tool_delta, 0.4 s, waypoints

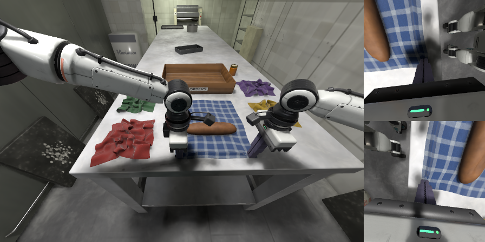R 269 416 242, 0 100 0, -1 0 100, 2. L -9 416 239, 0 100 0, 1 0 -100, 1. Base. Head 0 45. Camera 429, 0 70 71, 100 0 0

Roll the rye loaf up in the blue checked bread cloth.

R499511478500499499499 L498490478500500500499 B500500500 E499500
